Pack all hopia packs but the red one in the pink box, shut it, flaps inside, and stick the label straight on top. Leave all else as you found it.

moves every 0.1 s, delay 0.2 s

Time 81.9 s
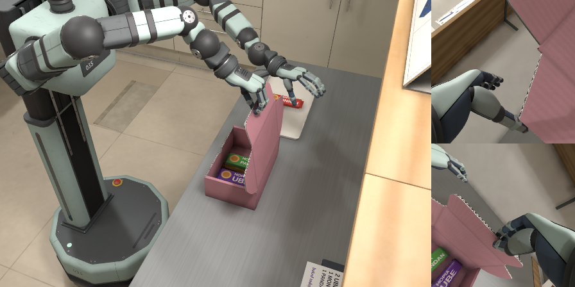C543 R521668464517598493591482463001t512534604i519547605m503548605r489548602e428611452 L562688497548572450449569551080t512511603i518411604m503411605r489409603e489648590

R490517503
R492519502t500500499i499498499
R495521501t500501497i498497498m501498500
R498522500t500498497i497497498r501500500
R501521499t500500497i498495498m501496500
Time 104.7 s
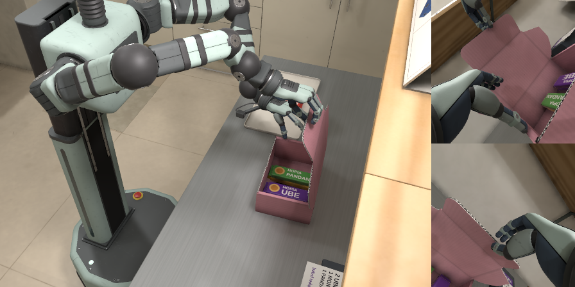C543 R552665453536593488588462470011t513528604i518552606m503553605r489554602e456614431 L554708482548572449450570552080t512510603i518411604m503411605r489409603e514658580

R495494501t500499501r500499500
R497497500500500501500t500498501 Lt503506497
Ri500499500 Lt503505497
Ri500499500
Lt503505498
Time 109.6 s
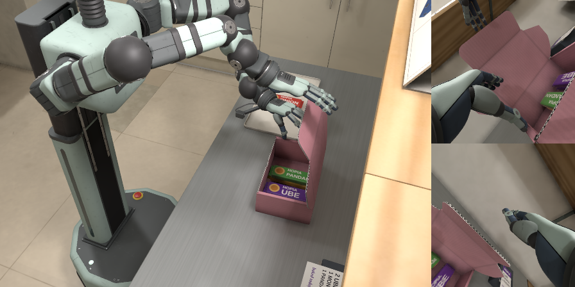C543 R549662452531595489590468470025t546582569i525616587m503624591r485613590e454611431 L554708482548572450450569552080t514509602i518411604m503411605r489409603e514658580

R497504500499500497500t499501500 L498504500
R495509500498500493500t500500502r500501499
R493514501497500489500t501500500i499503496
R492518501496500486500t501500500e503512491 L498505500
R491521501495500485500t501500499e505515492
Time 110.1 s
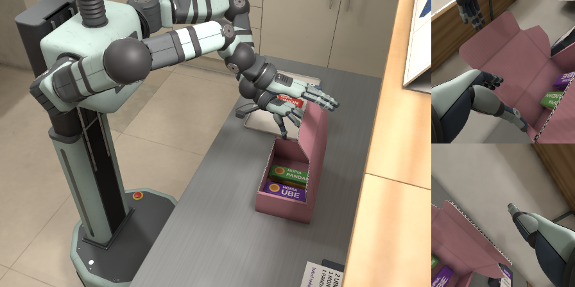C543 R548664453535593488588463470022t545587563i523617586m503628586r485621582e454612429 L554708482548572450450570552080t514509602i518411604m503411605r489409603e514658580

R490522502495500485500i500503496
R491522502495500484500
R492521502495500485500
R493519501496500489500
R496516501498500493500
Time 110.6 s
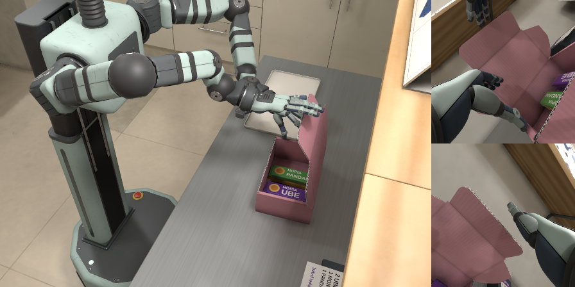C543 R545674454560577480573437475023t547587562i522618585m503629585r485622582e457618427 L554708482548572450450569552080t514509602i518411604m503411605r489409603e514658580

R498511500499500496500
R499507499
R499505500
R499504500
R500503499
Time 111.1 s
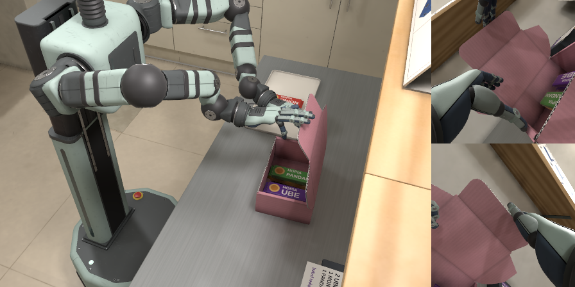C543 R544682454569569477565427478023t547587562i522618585m503629585r485622582e461625428 L554708482548572450450569552080t514509602i518411604m503411605r489409603e514658580

R501503499i500502497
R501504500500500500500i500502497
R500506499
R499509499i501501498
R498512500i501498501
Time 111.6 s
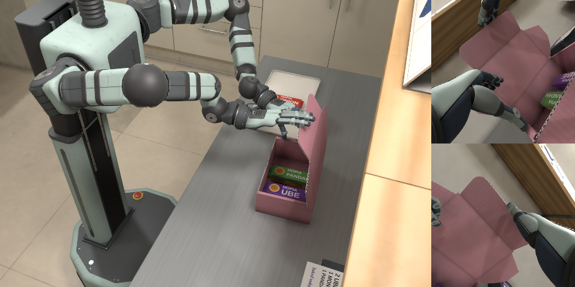C543 R544684454570568477564427479024t547587562i522620582m503629585r485622582e461625429 L554708482548572450450570552080t514509602i518411604m503411605r489409603e514658580

R496514500i501499499
R495515501i501497502
R497511500i501497501
hold
Ri501498500
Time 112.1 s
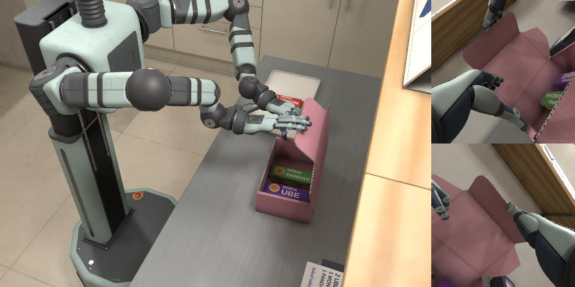C543 R543688454570567477564426479025t547587562i522622579m503629585r485622582e463629429 L554708482548572450450570552080t514509602i518411604m503411605r489409603e514658580

R499503500i501499499m500500501
hold
Ri500499501m501499502r500498503
R499507499i500500502r500497503
R499511499i499500502m501496504r500497504 Lt501505498
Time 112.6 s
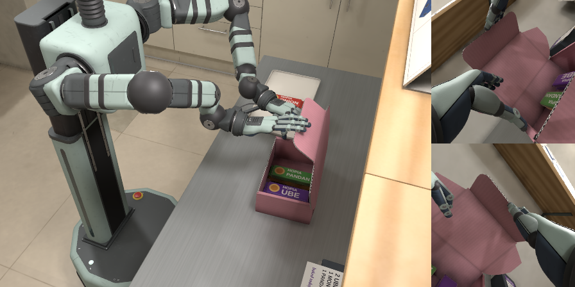C543 R543689454570567477564426479026t547587562i523620579m503631583r485624579e463629429 L554708482548572450450569552080t514509602i518411604m503411605r489409603e514658580

R500514500r500496504
R500515500r500497504
R499515500
R498516500i500499502m500499501r500497504 L499505500
R498516500m500500501
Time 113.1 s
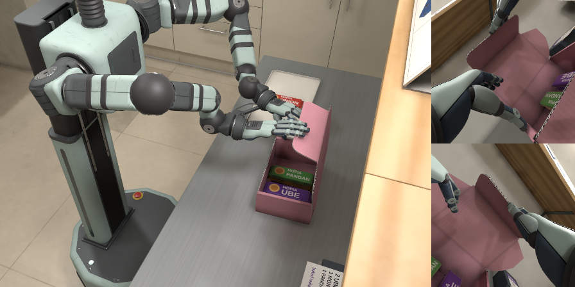C543 R542694454570567477564426479024t547587562i523621580m504628586r485622581e465632430 L554708482548572450450570552080t513509602i518411604m503411605r489409603e514658580

R499515500i500499502m500501499r501497504 Lt502505498
R499513500501500502500
R499510500501500503500i500500501r501496504
R499510500501500504500t499500500r501494506
R499510500502500505500i500499501r501495505
